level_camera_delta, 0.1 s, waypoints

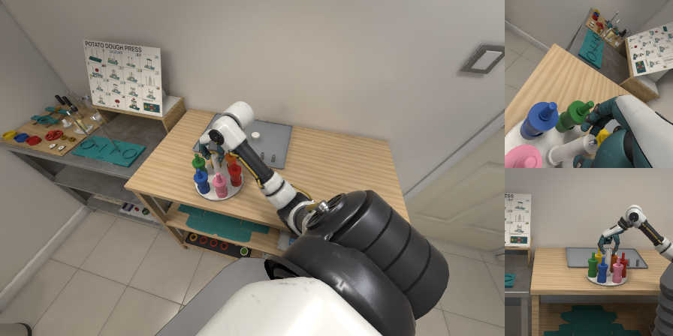R -135 505 468, 1 100 1, -90 0 44, 32, tips 15 23 124, 24 70 125, 6 71 125, -10 41 65, -22 39 59. Base. Head -44 50. Camera 648, 0 77 64, 100 -1 0

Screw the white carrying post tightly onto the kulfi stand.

R500499500498447501499t500500500i500499500m500499500r500499501l500500500 B500500500 E503498
